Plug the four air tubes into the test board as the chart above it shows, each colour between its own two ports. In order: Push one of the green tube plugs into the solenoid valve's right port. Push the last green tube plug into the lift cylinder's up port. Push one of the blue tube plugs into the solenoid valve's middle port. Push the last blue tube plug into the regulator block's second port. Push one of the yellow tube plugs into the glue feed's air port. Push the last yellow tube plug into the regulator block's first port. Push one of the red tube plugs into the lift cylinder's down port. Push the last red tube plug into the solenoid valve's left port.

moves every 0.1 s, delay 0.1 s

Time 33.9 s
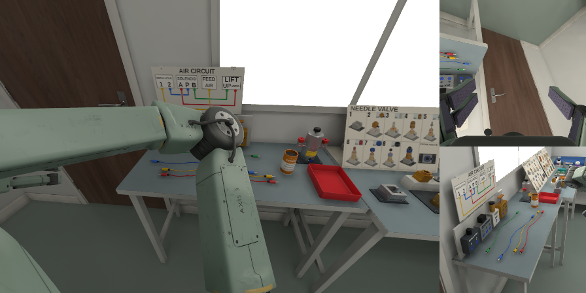C533 R402553300449561561415476453120e497542320

hold
B502502501
B508508504
B515517508
B522525512
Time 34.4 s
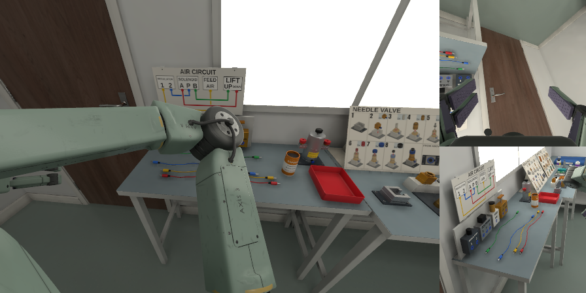C533 R402553300449560562415476453120e498542320

B528532516
B533536518
B535539519
B536539519
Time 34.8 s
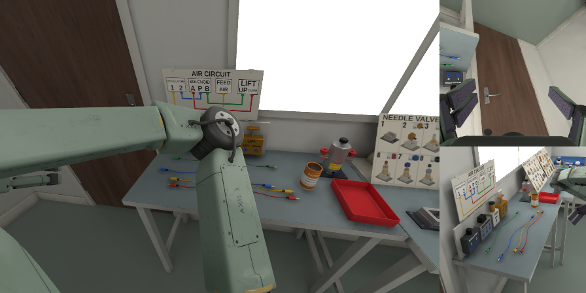C533 R402553300449560562415476453120e499542318

B535538519
B531535518
B526530515
B521523512
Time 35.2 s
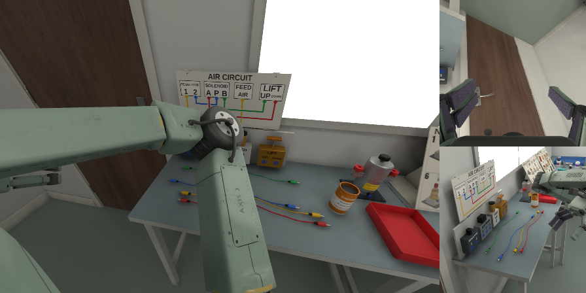C534 R402553300449561561415476454120e499542318

B514515508
B507507504
hold
hold
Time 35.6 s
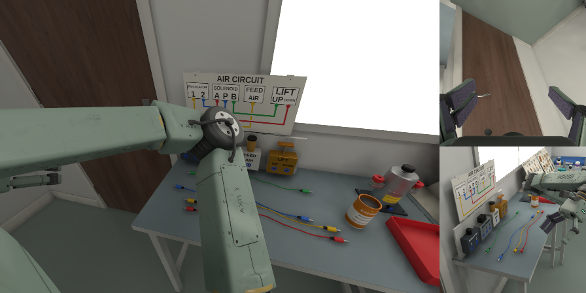C534 R402553300449561561415476454120e497542320

hold
hold
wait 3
R500504499499499499500
R500512498496497497500e506500501
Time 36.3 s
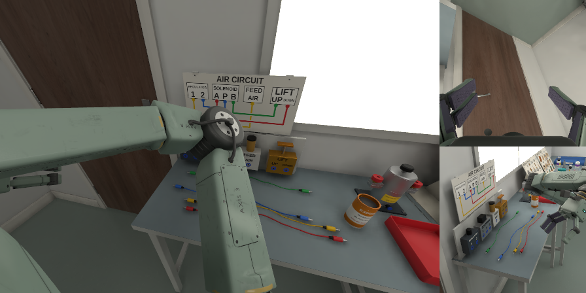C533 R402553300449561561415476453120e497542320

R500522496493496496500e512498500
R502531493489494494500e516498500
R504538489485493493500e520499501
R507544485480493492500e524498501
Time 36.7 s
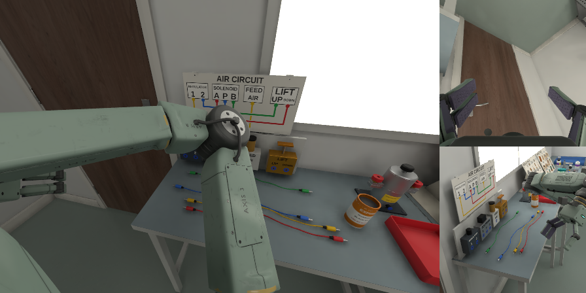C533 R402561298450569553416477451120e501542321

R510546481476494493500e528498500
R513546477471495495500e532499499
R515542473466498497500e535500498
R515533471463501500500e536499495
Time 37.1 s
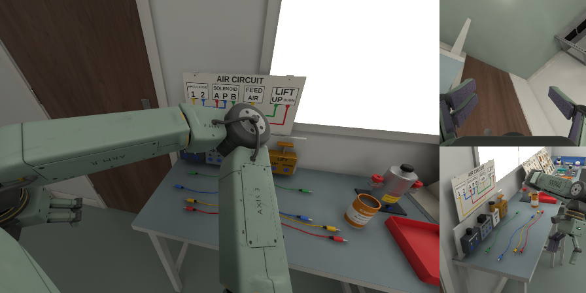C533 R406581290454586522418468453120e512541320

R512523472461506503500e538498493
R506510479460512506500e537499491
R500500489461516508500e536499490
R496492502463521511500e535501489
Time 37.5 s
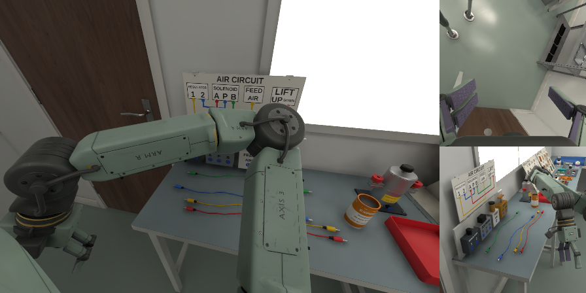C533 R411591279451584478417447484120e528539318

R493486516466526512500e535500487
R493485530469528512500e532500486
R494486540473529511500e528499486
R498489547478529510500e525500487
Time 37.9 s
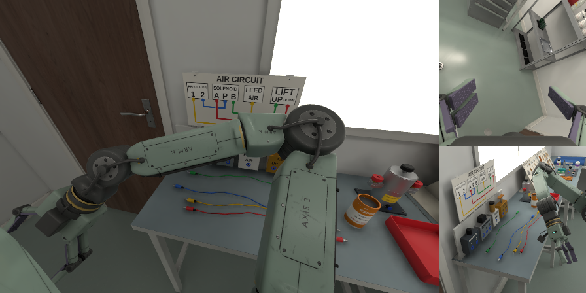C533 R408587285428559463431440541120e542539312

R503493548482527509500e522500487
R506497544486523507500
R507499537490519504500
R506500527493514503500
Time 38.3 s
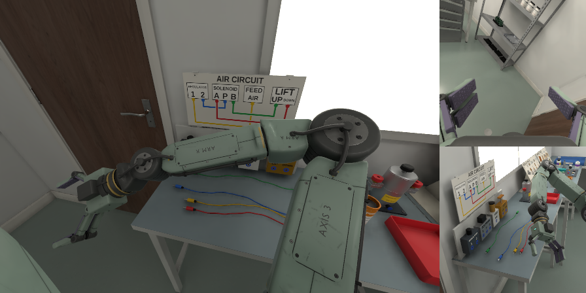C533 R409583304410540481462450578120e552539307

R504501515497508502500
hold
hold
hold
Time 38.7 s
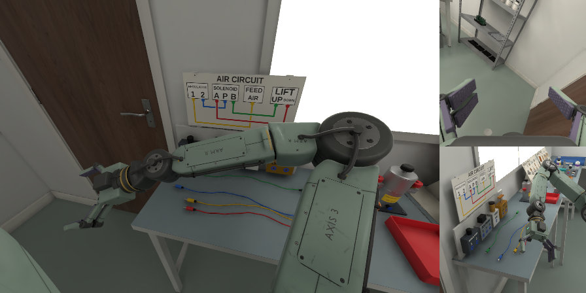C533 R411584312407537491474455585120e554539305

hold
hold
R500500499
hold
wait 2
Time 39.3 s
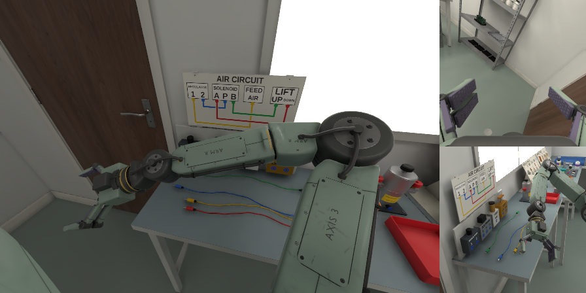C533 R411584312407537491474455585120e554539305

R500499501499501500500
R499495504498503502500
R497488510497506504500
R497480518495510507500
R498473527493515510500
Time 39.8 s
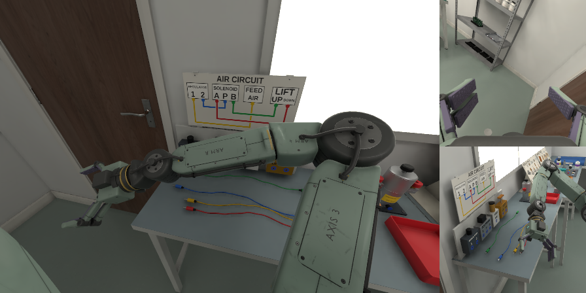C533 R410581314406534494479456587120e555539305

R501468536491520513500
R506467544488524514500e509507498
R514468551486527514500e511511499
R524473556485530513500e512511498
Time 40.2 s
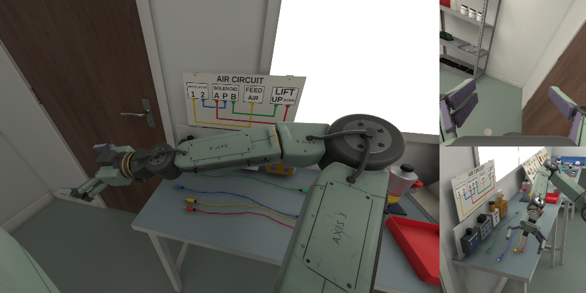C533 R410568328403518517511468594120e558540304

R535479560483534512500e513511497
R545490558481535510500e513511496
R554503553479536508500e513511496
R561515546477536505500e512510495
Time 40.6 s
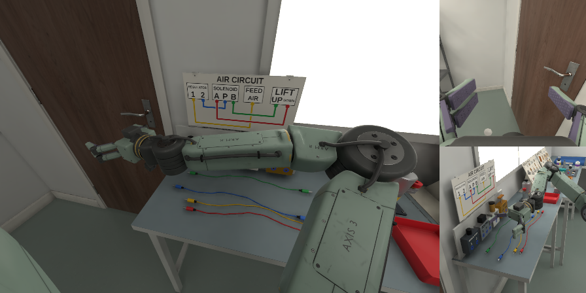C533 R424560353419513557557497582120e563544302

R567528536475536501500e511508495
R567537523475533497500e508505495
R568544511475532494500e506502495
R567546500475530491500e504500495
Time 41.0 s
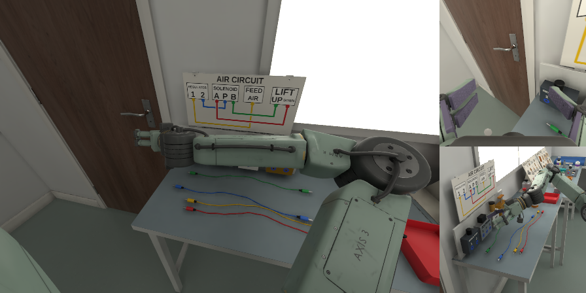C533 R451570368453536581588520542120e568548300

R561543490477526490500e502498496
R555537483479523489500e501496497
R547530480481519489500e500495498
R539523480484516490500e499495498
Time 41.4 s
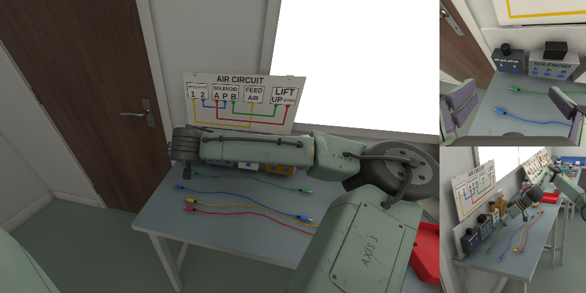C533 R477588365491565575599515500120e570549298

R529516483488512492500e499497499
R520510487492508494500
R510505493495505497500
hold
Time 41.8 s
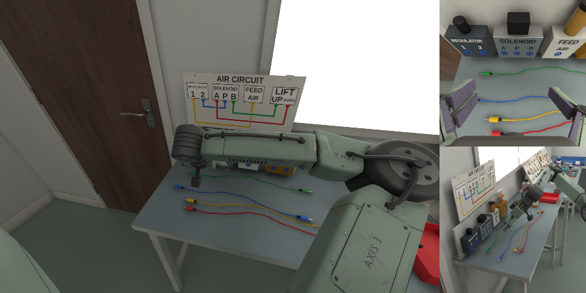C533 R490595358511578562598501481120e570547297

hold
hold
hold
R497502503500495498460e501512506
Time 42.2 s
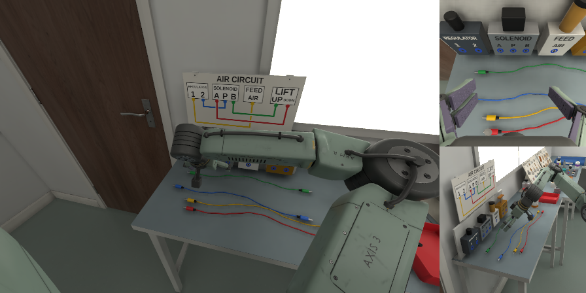C533 R491596357513579560598500479120e570547297

R494505506500490496460e502522511
R490509509499483494460
R488511511498477491460
R486513512498472489460
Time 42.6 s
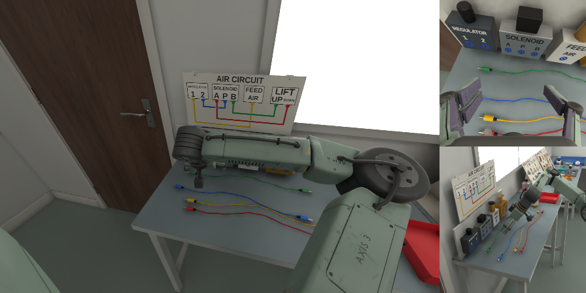C533 R488598360508579561600493497103e571553300

R484515514497469488460
R484515514497469489460e499510505
R484515514497468488460e498507505
R485515513498468488460e497508506
